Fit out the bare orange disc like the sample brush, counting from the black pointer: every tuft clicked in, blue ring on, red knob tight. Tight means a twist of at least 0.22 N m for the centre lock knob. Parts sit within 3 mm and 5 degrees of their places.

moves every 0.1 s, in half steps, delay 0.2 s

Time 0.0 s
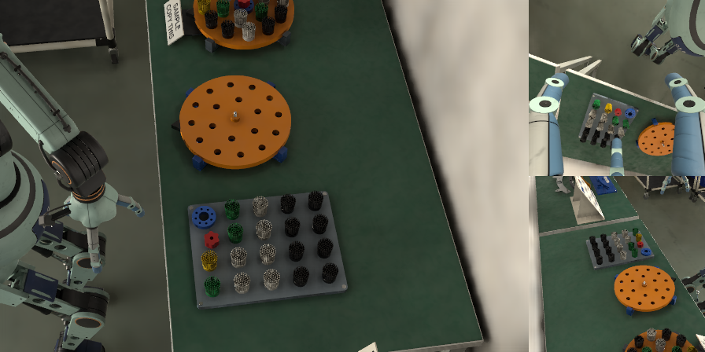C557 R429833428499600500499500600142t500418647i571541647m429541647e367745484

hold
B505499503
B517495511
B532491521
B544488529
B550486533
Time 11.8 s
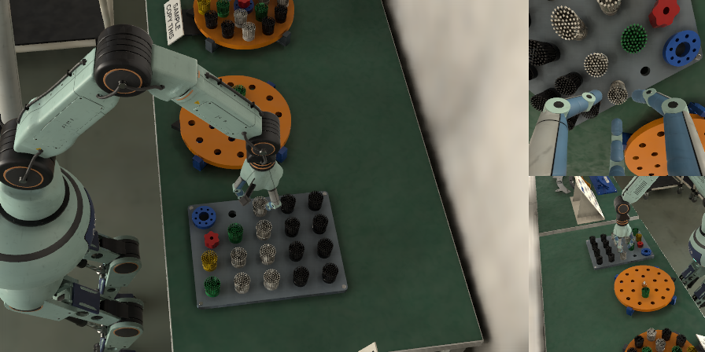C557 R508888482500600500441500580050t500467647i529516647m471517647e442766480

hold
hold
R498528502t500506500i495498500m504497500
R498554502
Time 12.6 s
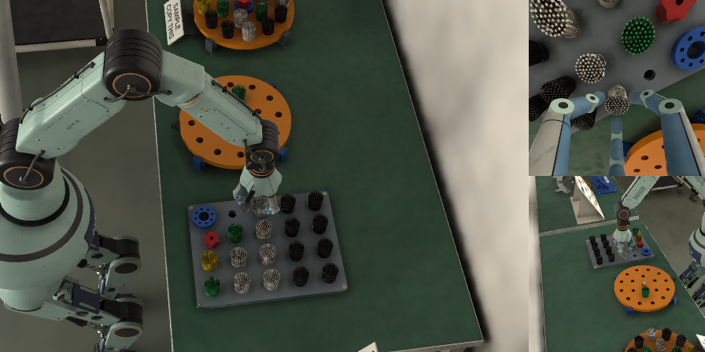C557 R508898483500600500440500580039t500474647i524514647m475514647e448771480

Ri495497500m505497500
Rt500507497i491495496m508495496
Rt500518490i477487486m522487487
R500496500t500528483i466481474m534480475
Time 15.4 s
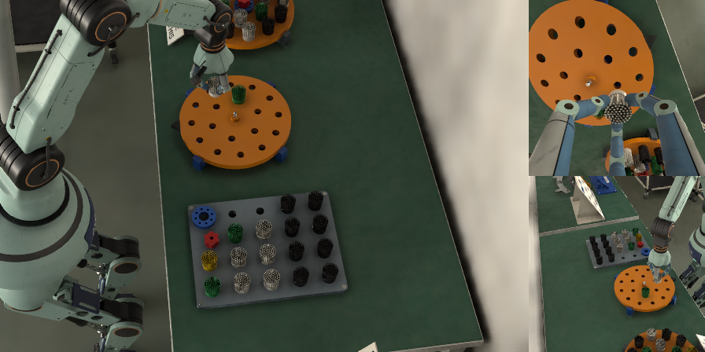C557 R478877556500600500443501582028t500481645i519511646m479512646e427762506

hold
R502526500
R504550500
R504552500
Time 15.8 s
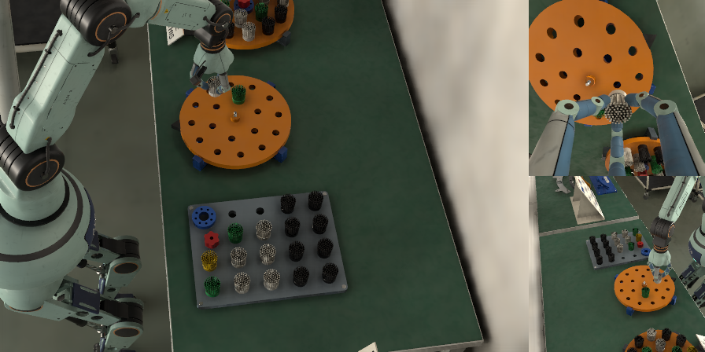C557 R478877556500600500443500582028t500481645i519511646m479512646e428762507

R500544500
R498534500
R500524500
R500522500t500526485i464483474m536479472
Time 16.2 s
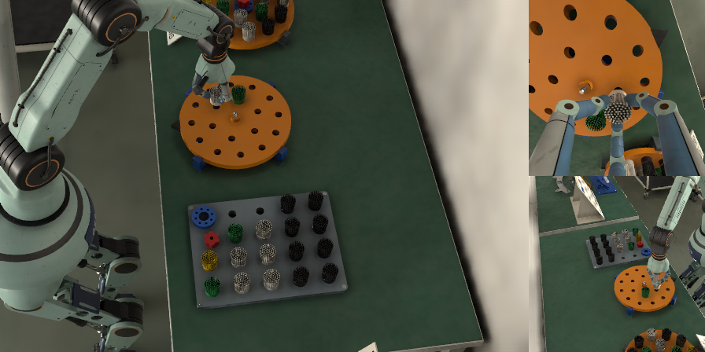C557 R478888556500600500443500582028t500481645i519511646m480512646e432766510

R500524500
R500522500
R500522500
R502522500t500527484i466480475m535480475
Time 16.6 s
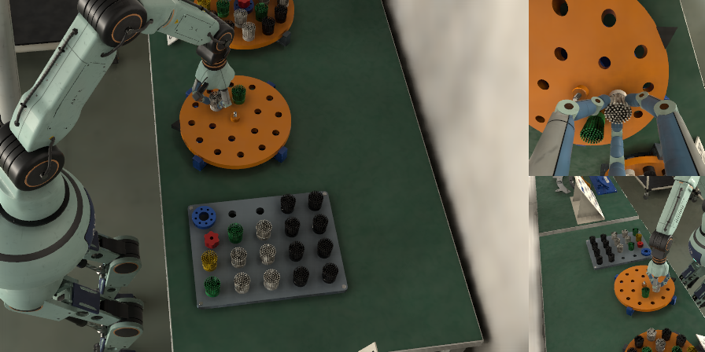C557 R478892556500600500443500582027t500481645i519511646m480512646e434768511

R502520502
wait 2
R502510502t500514493i481489490m519489490
R502502502t500499500i499500500m501500500
R502500502t500498500i501501500m499501500
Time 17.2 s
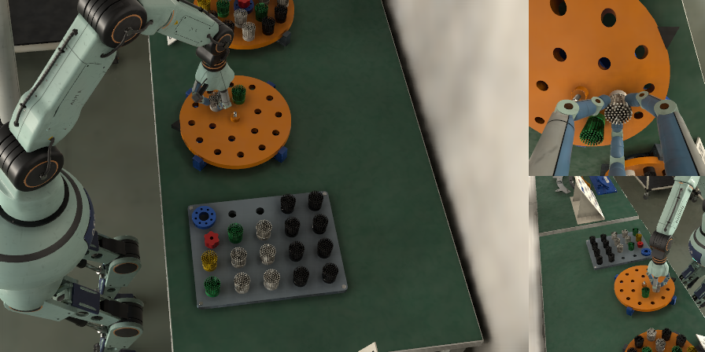C557 R478893556500600500443500582027t500481645i519511645m480512645e434768511

R502496500t500497500i502502500m497502500
R500474500t500491500i506504500m493504500
R500448496t500488500i507505500m491504500
R503434476t500491501i507504500m495502501
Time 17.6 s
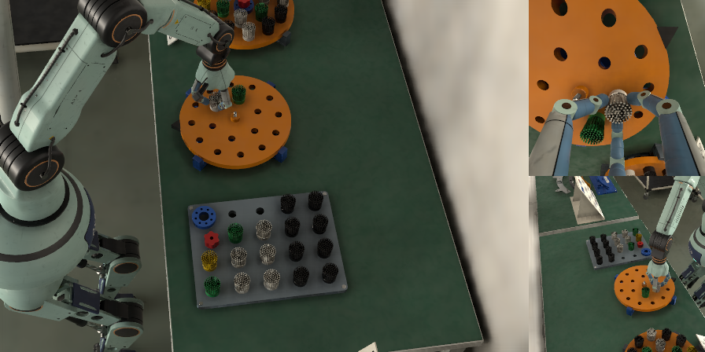C557 R478891556500600500443500582034t500477645i523513646m477514646e433767510

R507438450t500496501i503502500
R512462427500498500500
R516488407
R517500401
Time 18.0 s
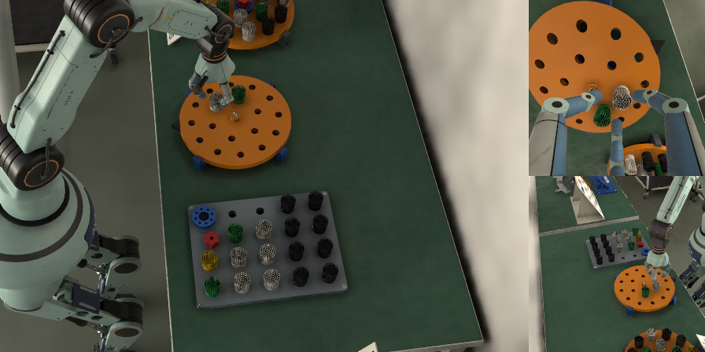C557 R480878549501600500443500582051t500467646i529517646m471517647e427760501

R514500403
R515500401
R517500399
R517500401
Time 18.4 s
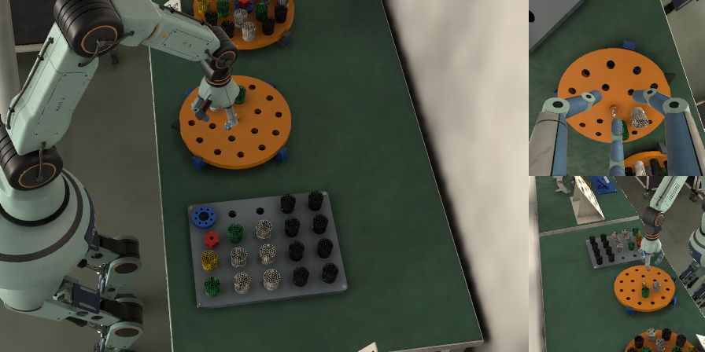C557 R483878527500600501442499581051t500467646i529517646m471517647e425756492

R516500403498498500500
R517500401
R517500401
R517500401
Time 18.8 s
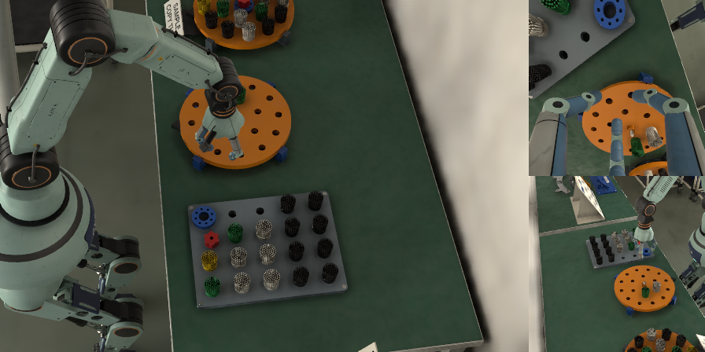C557 R487878505500600501441499581051t500467646i529517646m471517647e425755485

R517502401
R517502401496500500500
R516504403
R515520413498498500500
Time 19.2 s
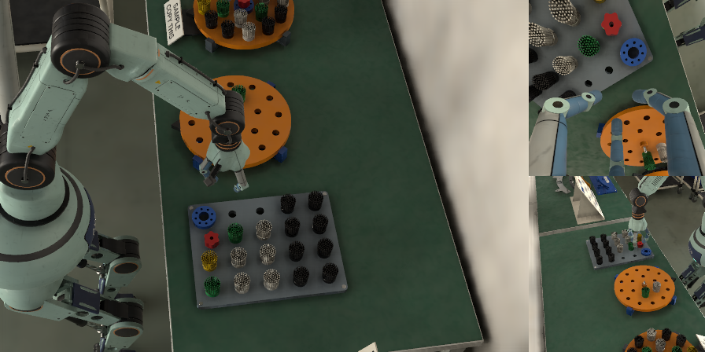C557 R490878483500600501441499581051t500467646i529517646m471517647e426755478

R512540429
R509548457
R504542482
R500524496
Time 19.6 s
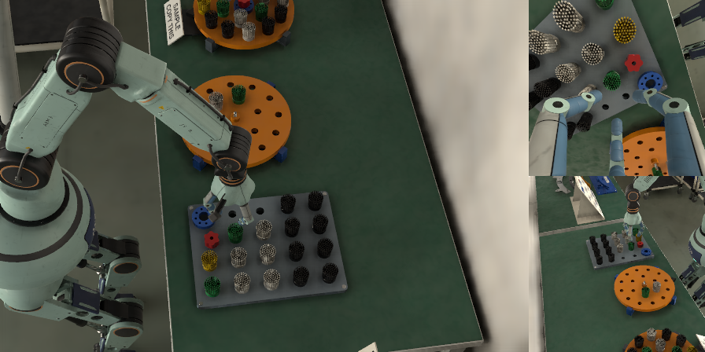C557 R493884465499600501441499580051t500467646i529517646m471517647e433759473

hold
hold
hold
hold
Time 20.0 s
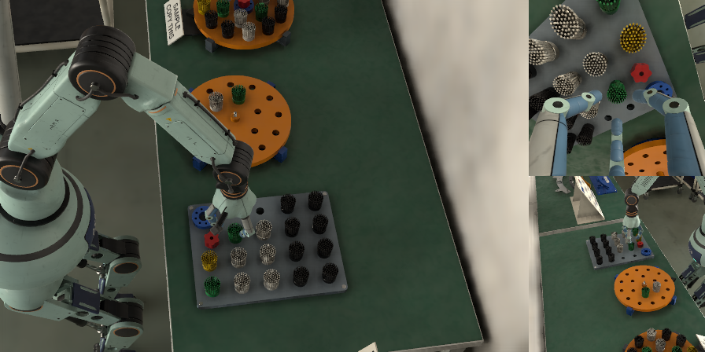C557 R493888464500600500440500580051t500467646i529517646m471517647e435760473

R500528500t500505500i496498500m505497500
R500554498
R500556498t500505500i496498500m505497500
R500542500t500505500i496498500m505497500
R500520500t500505500i496498500m505497500
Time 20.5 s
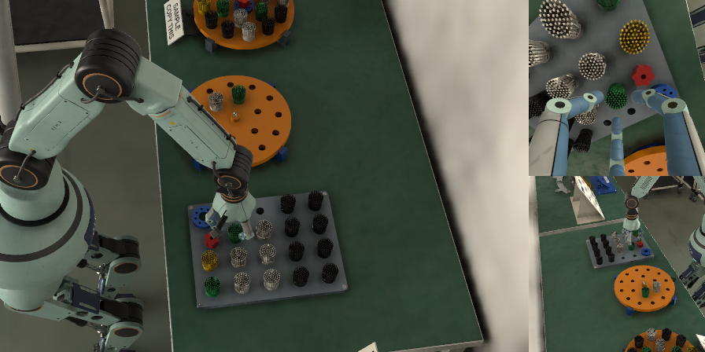C557 R493896464500600500440499580043t500471646i526515646m475514647e440764472

R500506500t500505500i497498500m505497500
Rt500505500i496498500m505497500
Rt500499500i497498500m500500499
Rt500501500i500499500m502499499
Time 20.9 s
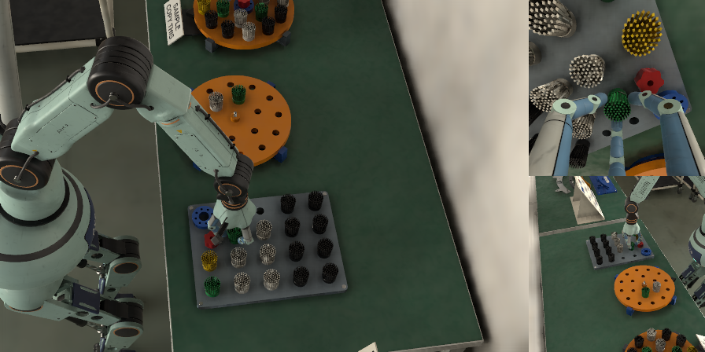C557 R494900464500600500440500580033t500476647i522513646m479512647e442766472

R498496500t500512495i487492494m516490492
R500472500t500524489i474485485m529483483
R500446500t500523488i474485484m528484482
R498422502m526484483
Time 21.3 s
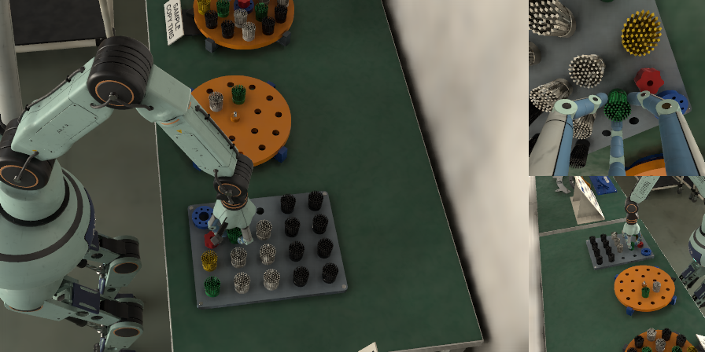C557 R493899464500600500440500580030t500478647i521512646m481511646e440764472

R497410510t500522488i472485483m527482482
R492420533500502500500i472486483
R487438561500506500500t500524487i469484480m530480479
R481464582500508502500t500527484i466482476m533478475
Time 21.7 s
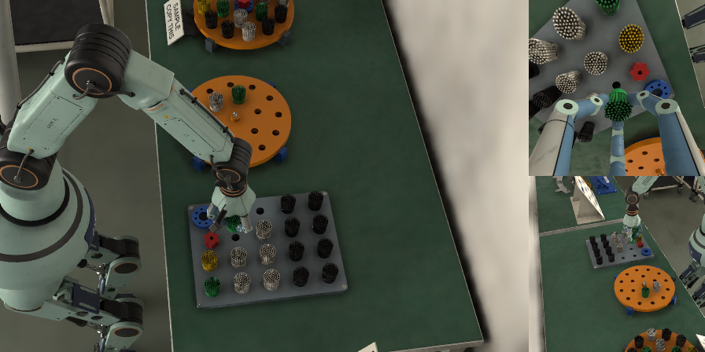C557 R493881466500600500441500581028t500479646i521511646m482512646e428756475

R478488592500508502500t500528483i465481474m534478473
R477498598502508500500
R479500598502508500500
R477500598502508502500
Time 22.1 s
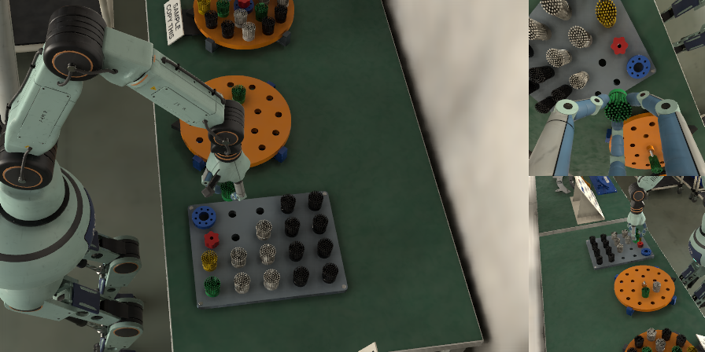C557 R489875484500600499446501584028t500480646i521512646m482512646e422753480

R477502598502508502500
R479502600502508500500
R479500600502508500500
R477500598504508500500
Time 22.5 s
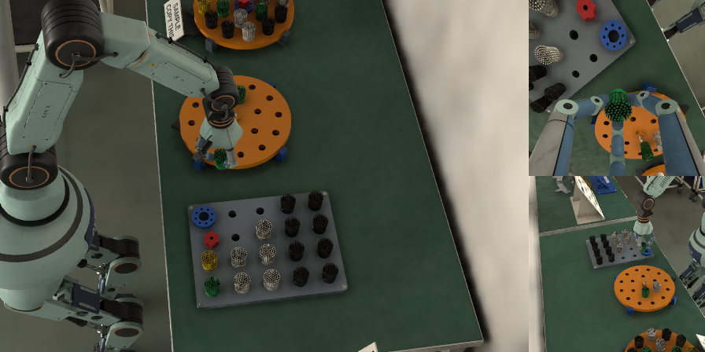C557 R484875506500600499451501587028t500480645i520512646m482512646e421753486

R479500598504510500500i465482475m533477473
R482500595502508500500
R483502587502506502500
R485508565502506502500t500525486i467483478m531478476
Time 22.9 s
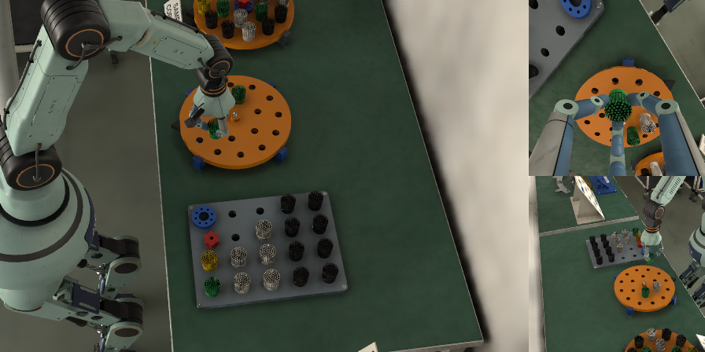C557 R479875528500600499457501590028t500480645i520512646m482511646e422755493

R491512543502504500500t500526485i466482476m532478475
R496508520t500525486i467483477m531478476
Rt500520490i473487484m525482483
R500500500i474487485m525482484
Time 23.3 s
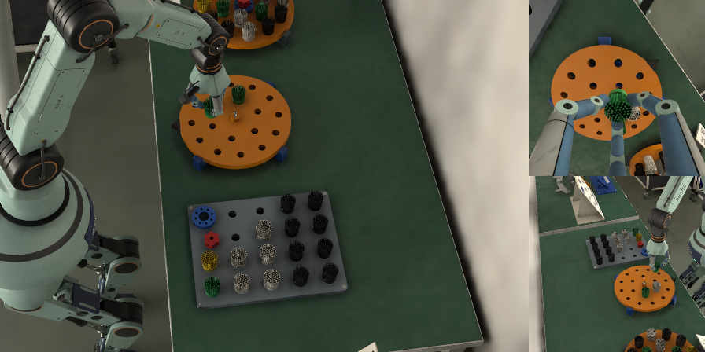C557 R476876541500600500460500592028t500480646i520512646m482511646e424757498

hold
hold
R502526498
R504550498
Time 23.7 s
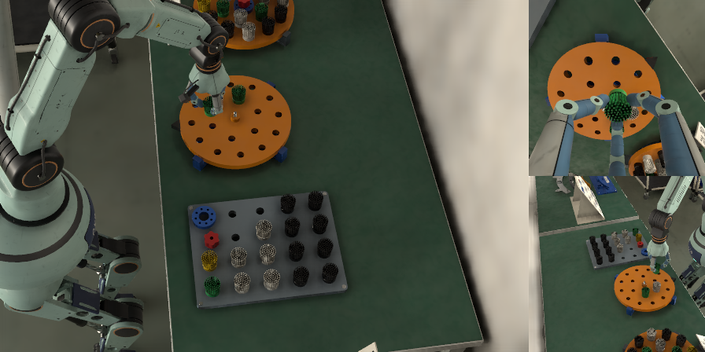C557 R476877541500600500460500592028t500479646i520512646m481511646e424757498

R504554500
R500546500m525482483
R498534500t500520490
R500526500
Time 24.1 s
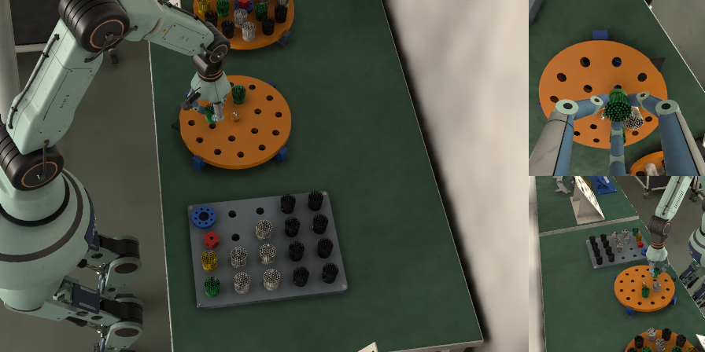C557 R477886541500600500460500592028t500479646i520512646m481511646e429761502

R500522500
R500522500
R500522500
R500524500t500521489i473486484m527481482
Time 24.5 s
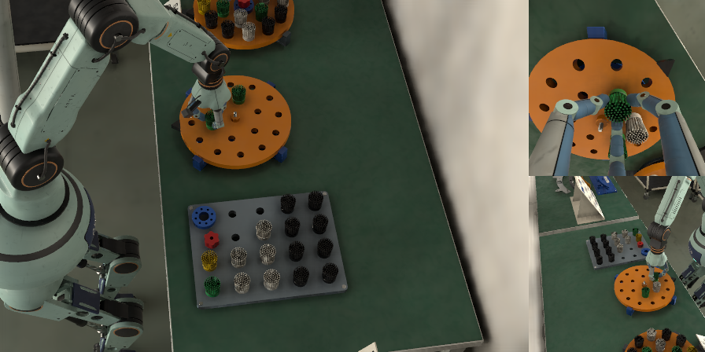C557 R477892541500600500460500592028t500479646i520512645m481511646e432763503

R500524500t500524487i471482481m532482478
Rt500527485i468481478m534480475
Rt500528484i467480477m535479473
hold
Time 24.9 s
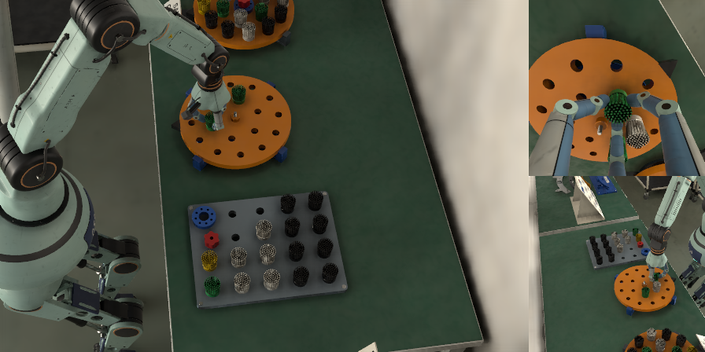C557 R477893541500600500460500592027t500480645i520512645m482511646e432763504

R500520500t500521489i474484484m528483482
R500510500t500507497i490494496m510494496
R500502500t500499500i500501500m499500500
R500500500t500497500i502501500m498501500
R500496500t500496500i503502500m496502500
R500474500t500490501i508504501m491505500
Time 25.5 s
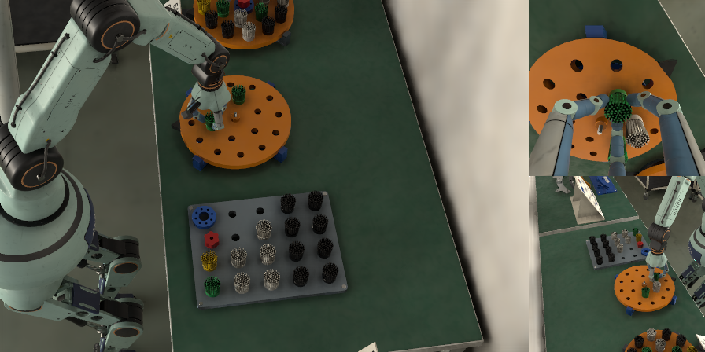C557 R477892541500600500460500592031t500478645i521513645m480512646e432763503

R502448496i509505501m491505500
R510434479500498500500i505502501m494503500
R519438456500496500500
R530460431500494500500i499499500
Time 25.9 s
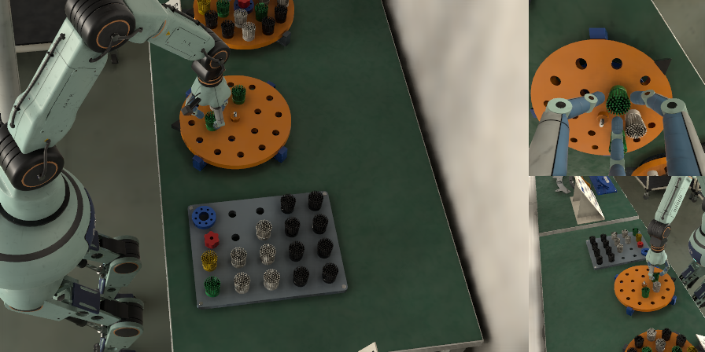C557 R477885540500600500460500591049t500469646i529517646m472517646e427759499

R537488415498494500500
R542500410498492500500
R542500410498492500500
R542500410498492500500
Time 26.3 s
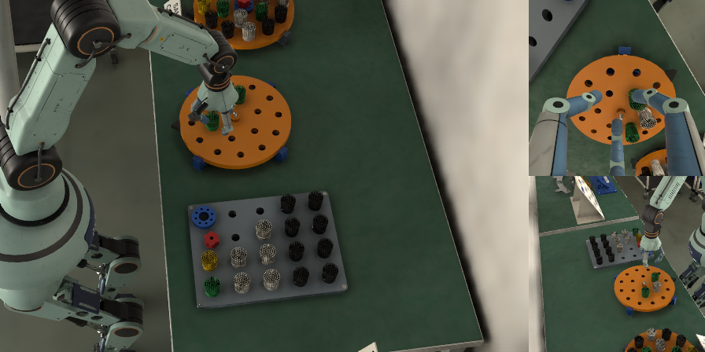C557 R484878524500600500456500590050t500468646i529517646m471517646e426757491

R542500410498492500500
R542502410498492500500
R542502410498492498500
R540500412498492498500
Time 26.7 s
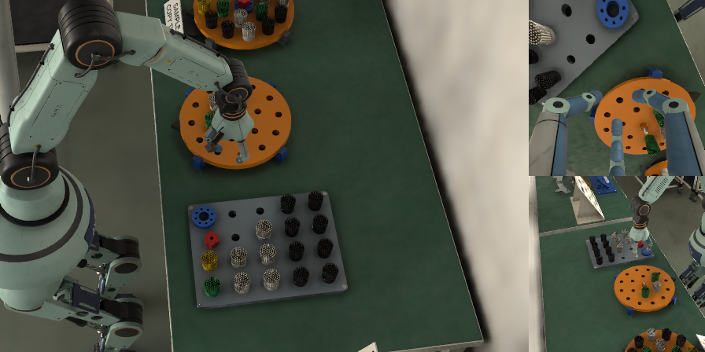C557 R494878504500600500450499587050t500468646i529517646m471517646e430758485

R540500410498492500500
R542500410498492500500
R542504412498492500500
R537522421498494500500
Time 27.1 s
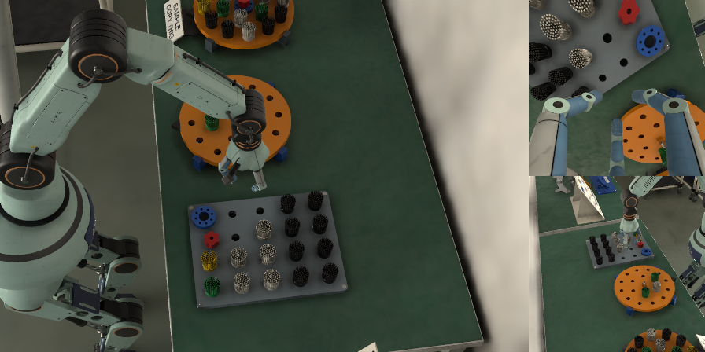C557 R502878484500600500444499583050t500468646i529517646m471517646e435760479

R531540435498494498500
R520546460
R508542483
R500526496
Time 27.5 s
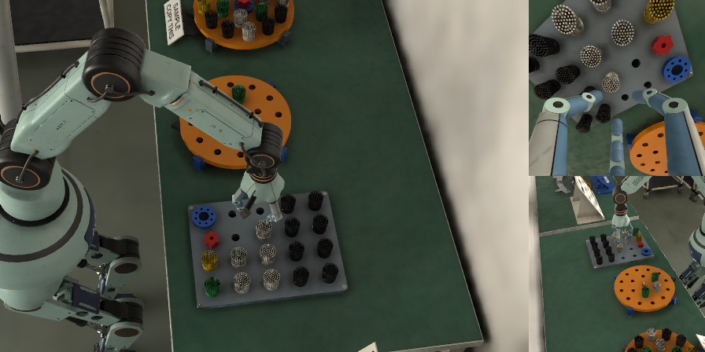C557 R510884467500600500440500580050t500468646i529517646m471517646e442766474

hold
R500500502500500500500
hold
R500500500
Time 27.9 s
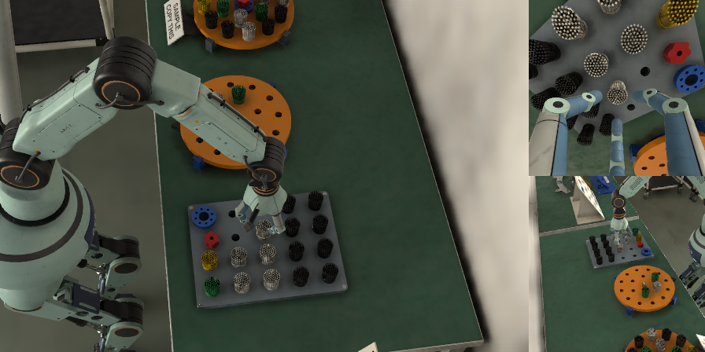C557 R510888466500600500440500580050t500468646i529517646m471517646e444767473

hold
hold
R500528502t500505500i496498500m503498500
R500556502
R500556502m503498500
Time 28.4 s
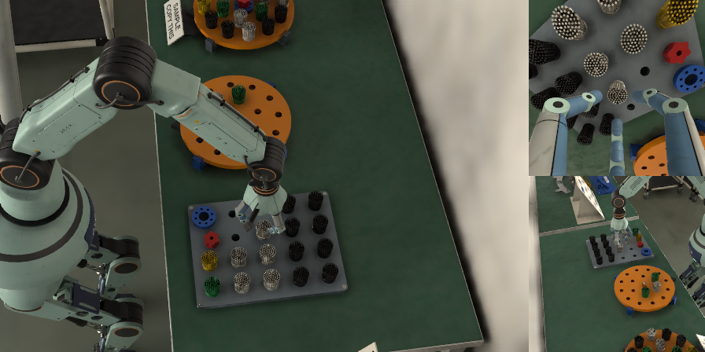C557 R510889466500600500440500580050t500468646i529517646m471517646e445768473

R500540502t500504500i497498500m503498500
R498520500t500504500i497498500m503498500
Rt500504500i497498500m503498500
R500500500t500504500i497498500m503498500
